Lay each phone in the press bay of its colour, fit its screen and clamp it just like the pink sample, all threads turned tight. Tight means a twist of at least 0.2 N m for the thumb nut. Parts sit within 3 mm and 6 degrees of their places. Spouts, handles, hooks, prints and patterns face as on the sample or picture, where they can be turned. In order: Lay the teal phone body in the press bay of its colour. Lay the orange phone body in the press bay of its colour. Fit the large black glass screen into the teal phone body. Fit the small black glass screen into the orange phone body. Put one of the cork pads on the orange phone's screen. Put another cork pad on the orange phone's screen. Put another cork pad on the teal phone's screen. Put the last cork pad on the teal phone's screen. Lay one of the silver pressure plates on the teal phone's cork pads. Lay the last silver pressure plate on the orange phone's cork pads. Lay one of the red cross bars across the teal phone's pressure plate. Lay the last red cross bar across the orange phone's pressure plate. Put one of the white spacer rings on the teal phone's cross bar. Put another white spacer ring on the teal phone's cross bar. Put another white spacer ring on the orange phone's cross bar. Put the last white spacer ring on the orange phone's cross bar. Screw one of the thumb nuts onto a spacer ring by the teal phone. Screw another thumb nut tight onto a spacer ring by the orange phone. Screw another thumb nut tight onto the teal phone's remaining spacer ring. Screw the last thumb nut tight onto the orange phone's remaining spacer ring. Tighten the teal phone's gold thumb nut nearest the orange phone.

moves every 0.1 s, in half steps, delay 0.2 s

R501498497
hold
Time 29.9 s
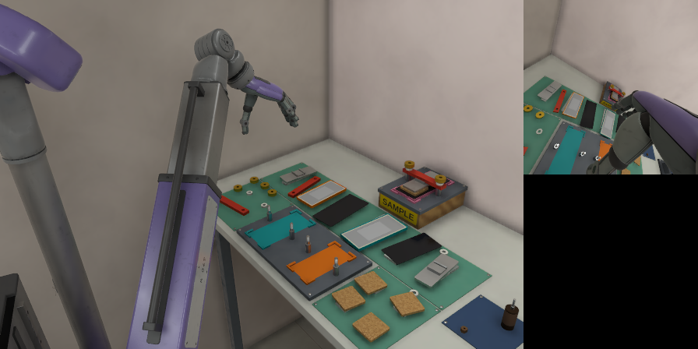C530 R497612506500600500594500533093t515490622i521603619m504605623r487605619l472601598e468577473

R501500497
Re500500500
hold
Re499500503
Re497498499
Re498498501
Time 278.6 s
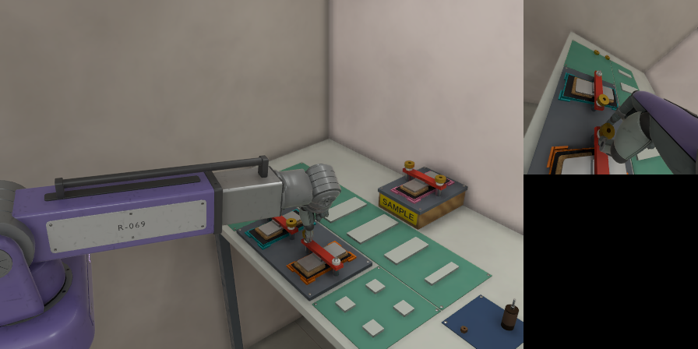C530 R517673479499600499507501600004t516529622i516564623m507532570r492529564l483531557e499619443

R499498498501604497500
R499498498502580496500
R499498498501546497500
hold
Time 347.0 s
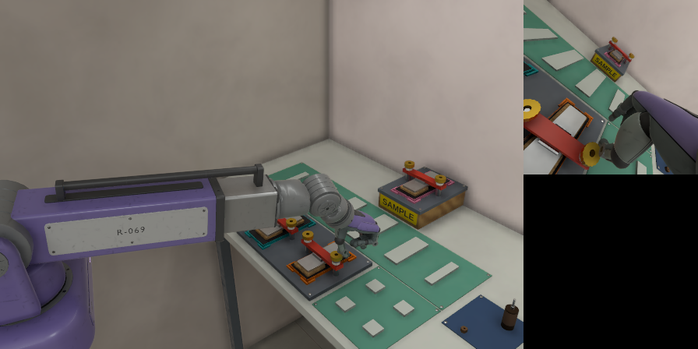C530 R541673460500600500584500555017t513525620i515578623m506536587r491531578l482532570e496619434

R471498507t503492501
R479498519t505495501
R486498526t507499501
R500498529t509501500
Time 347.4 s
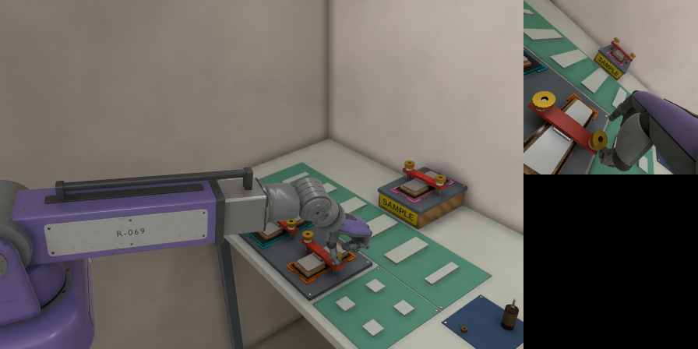C530 R535674459500600500583500555028t508514622i515578623m506536587r491531578l482532570e490620434

R512500526t510505500
R523500521t506508499
R530500509t501510498
R530498495t499511498
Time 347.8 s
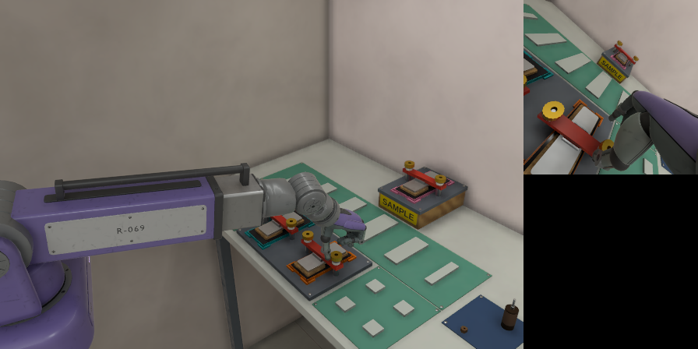C530 R535674464500600500583500555033t517509623i515578623m506536587r491531578l482532570e491620437

R527498482t496509499
R517498472t493506499
R507500467t491501500
R495500467t491497500
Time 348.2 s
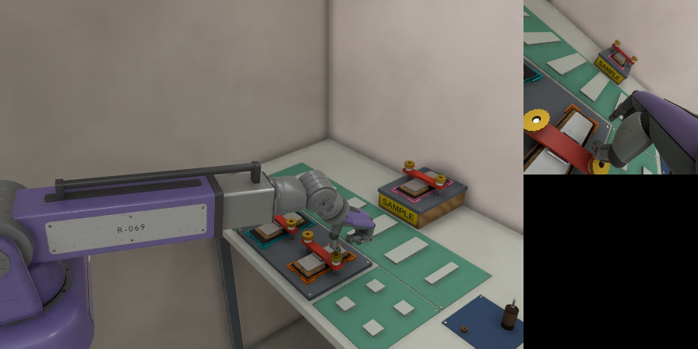C530 R540674465500600500584500555022t523521621i515578623m506536587r491531578l482532570e496620438

R482500473t493493501
R473500482t495491502
R468500492t498489502
R470498505t501489502
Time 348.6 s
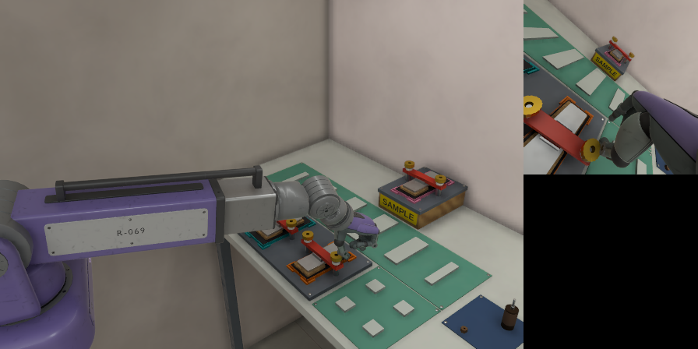C530 R540674459500600500583500555016t513527620i515578623m506536587r491531578l482532570e496620433

R475498517t504491501
R486498526t507494501
R497500528t510499501
R510500527t511503500
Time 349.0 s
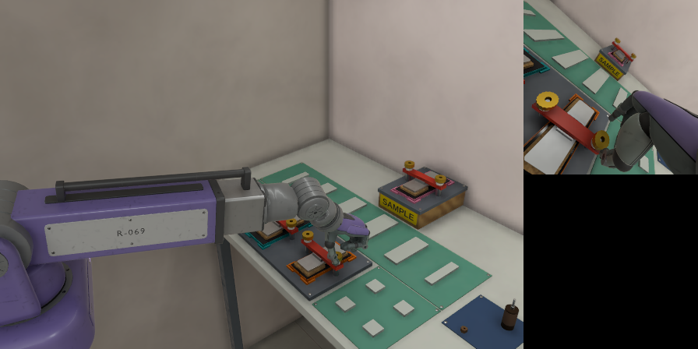C530 R535674460500600500583500555028t507514622i515578623m506536587r491531578l482532570e490620433

R522500522t508508499
R528498510t503509498
R529498497t499509498
R526498485t497509499
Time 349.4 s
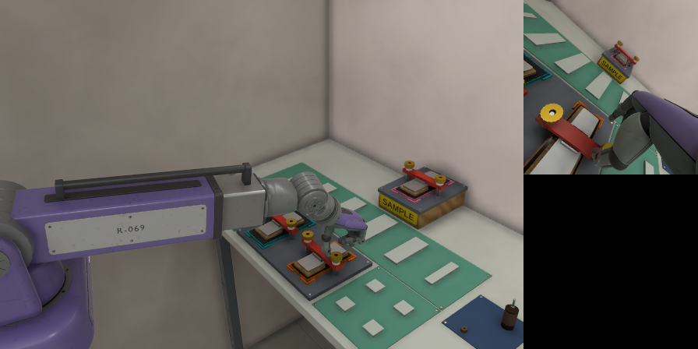C530 R536674465500600500583500555032t519510623i515578623m506536587r491531578l482532570e492620438

R519498475t494508499
R510500467t492504499
R497500466t491500500
R484500472t491495501
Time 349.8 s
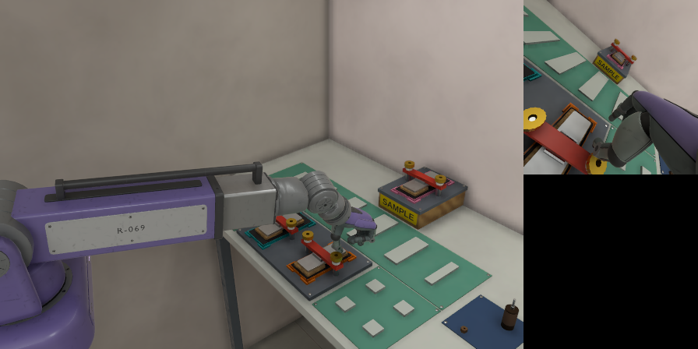C530 R541674464500600500584500555019t523523620i515578623m506536587r491531578l482532570e496620437

R475500481t494492501
R470500491t497490502
R471500503t500489502
R474500515t503489502
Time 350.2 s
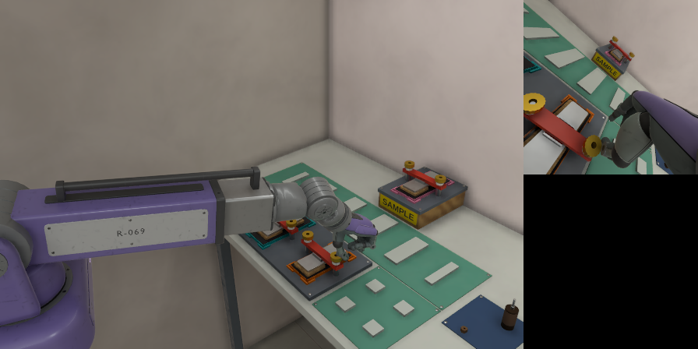C530 R539674459500600500583500555015t512527619i515578623m506536587r491531578l482532570e494620433

R482500524t508492502
R493498529t511497501
R505500530t513501501
R519500526t512507499
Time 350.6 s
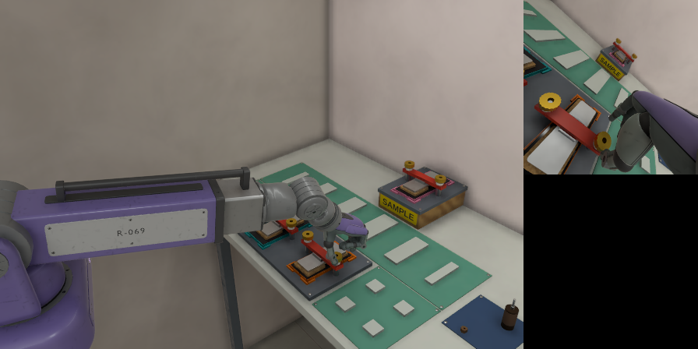C530 R535674460500600500583500555029t505513621i515578623m506536587r491531578l482532570e490620434

R529500514t506509498
R531498499t501509498
R528498488t497507499
Rt495505499
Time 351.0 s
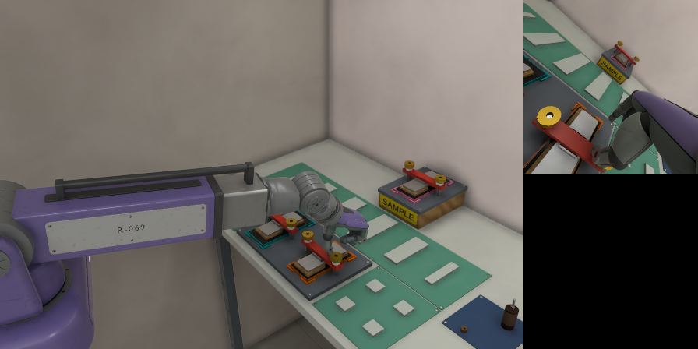C530 R538674466500600500583500555027t522515621i515578623m506536587r491531578l482532570e494620439

R506500491t493502500
Rt493500500
Rt493498500
hold
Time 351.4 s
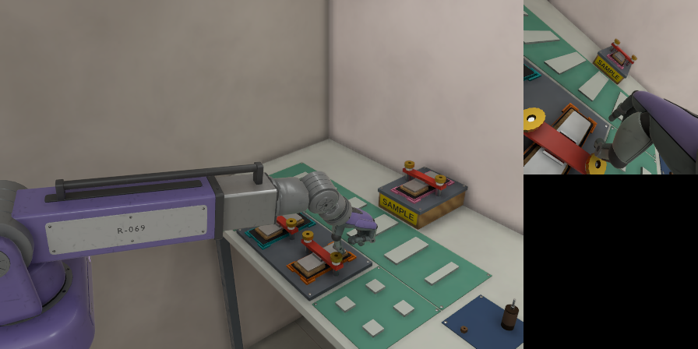C530 R541674464500600500584500555020t520523620i515578623m506536587r491531578l482532570e496620438

R500498493t496496501
R504498481t497495501
R500498471t498494501
R492500469
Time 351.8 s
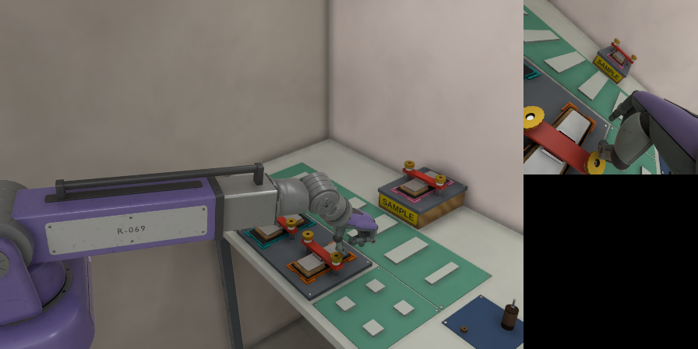C530 R541674464500600500583500555019t514523620i515578623m506536587r491531578l482532570e497620437

R480500477t499492502
R471500486
R469500497t502492502
R471500507t504494501
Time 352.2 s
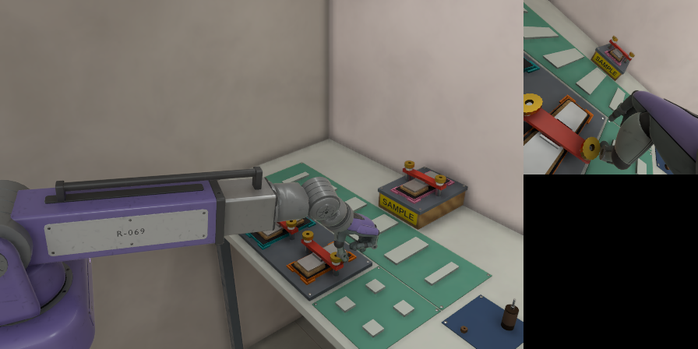C530 R540674459500600500583500555021t512521620i515578623m506536587r491531578l482532570e495620433

R477498520t506496501
R487498528t507499500
R498498530t508502500
R512500528t508505499
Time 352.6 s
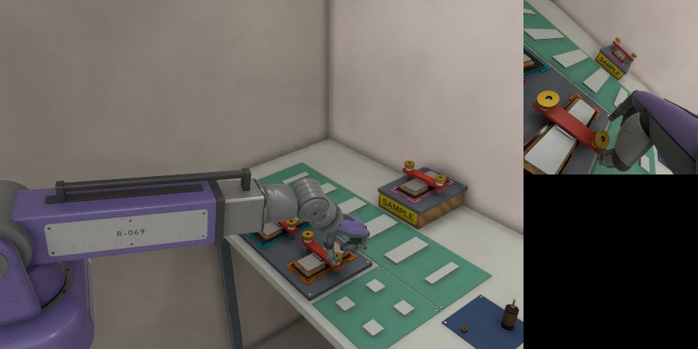C530 R535674460500600500583500555031t510511623i515578623m506536587r491531578l482532570e490620435

R522500522t505508499
R528500510t501510498
R528498496t498508499
R525498483t495507499
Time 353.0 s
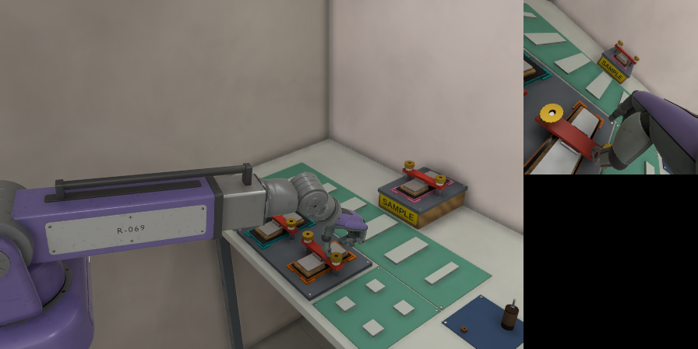C530 R536674465500600500583500555030t520513622i515578623m506536587r491531578l482532570e492620438

R517500475t493504499
R508500468t491501499
R495500467t492497500
R482500473t493494501
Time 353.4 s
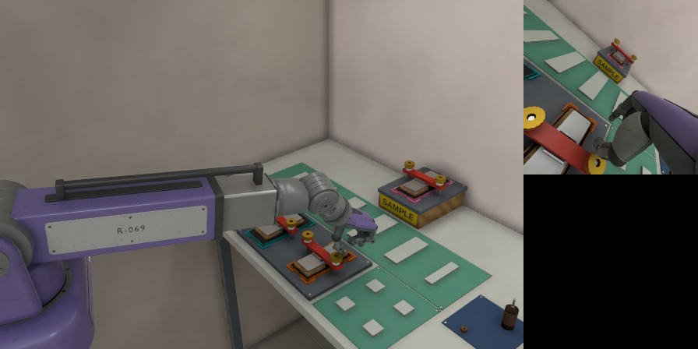C530 R541674463500600500584500555018t521524620i515578623m506536587r491531578l482532570e497620437

R475498483t497494501
R470500494t499492502
R471500507t502493501
R475500517
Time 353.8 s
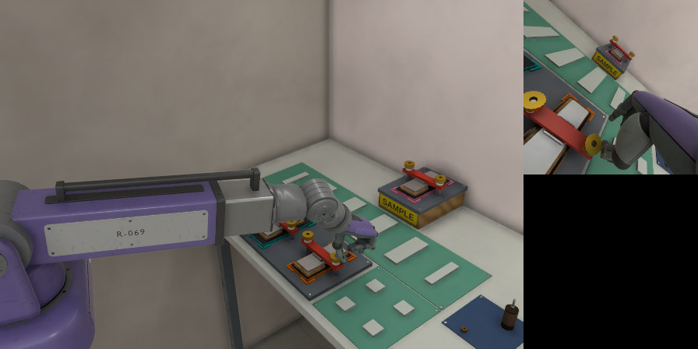C530 R539674458500600500583500555020t511522620i515578623m506536587r491531578l482532570e494620433

R477498527t509494502
R475498538t513496502
R479498519t515501501
R485496477t513504500
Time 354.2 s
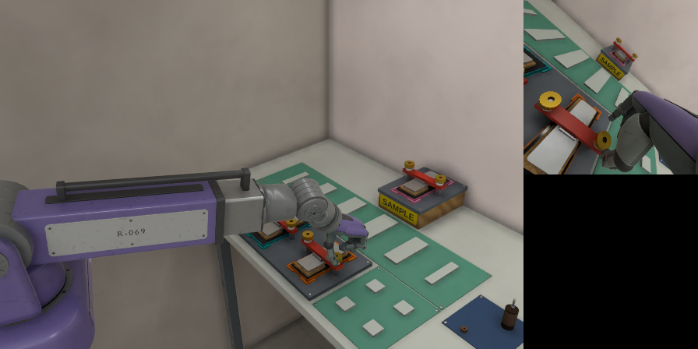C530 R534675460500600500583500556028t505514621i515578623m506536587r491531578l482532570e490620434

R492494452t502503500
R497496466t497503500
Rt496502500
hold
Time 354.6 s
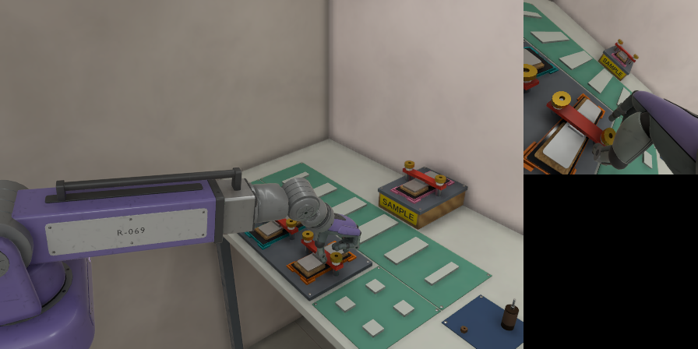C530 R531674458500600500583500555027t519515622i515578623m506536587r491531578l482532570e486620432

hold
hold
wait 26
R499502498500474500500i500502500
R497506499500448500500t500503500i500499500
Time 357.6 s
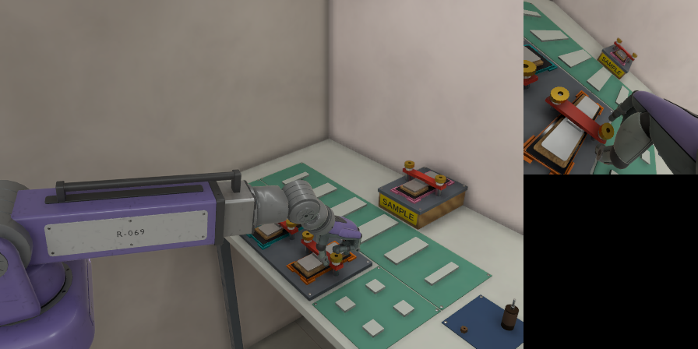C530 R531674457500600500583500555025t516517622i515578623m506536587r491531578l482532570e486620431

R499506498501436502500
R499502498501436502500t500504500i500499500
R501500497502458499500t500504500i500499500
Rt500504500
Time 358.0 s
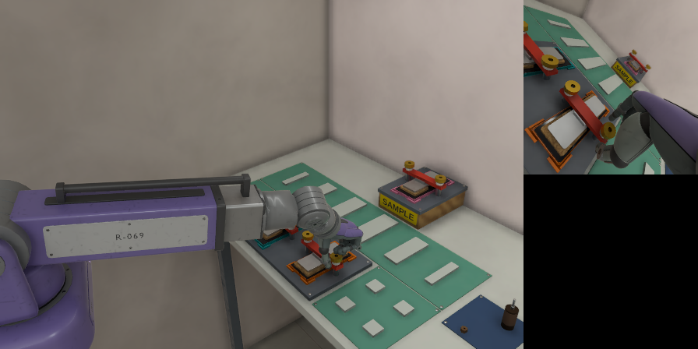C530 R531675457500600499564501577023t516519622i515578623m506536587r491531578l482532570e492621428

R499498498501498502500t499504500
Rt499504500
Rt500504500i500497500
Rt500505500i500494500
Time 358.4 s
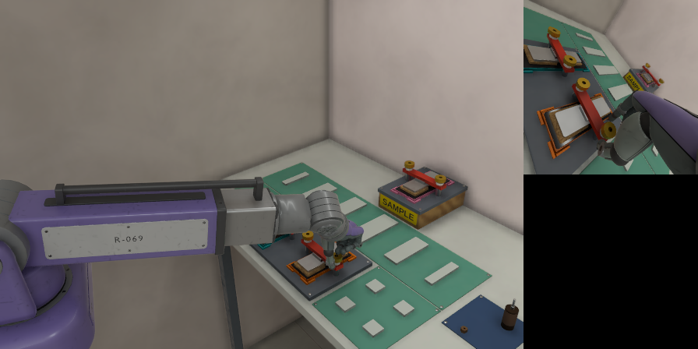C530 R531675457500600500549500587018t515524622i515577623m506536587r491531578l482532570e497621425

Rt500505500i500491500
Rt500505499i500492499
Rt500500499i500492499
hold
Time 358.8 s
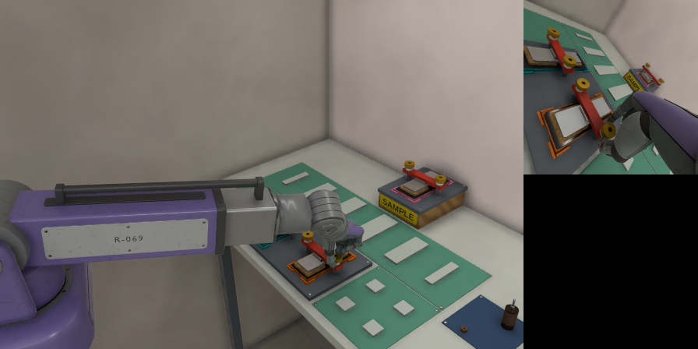C530 R531675457499600500549500587009t515529623i515569623m506536587r491531578l482532570e497621425

Rt501509497i501494499r500500499
Rt503527489i504477493m500498496r500499496l501499498
Rt505541478i507462483l501499496
Rt506543475i508458479m500498496r500499496
Rm500498496r500499496l502499496
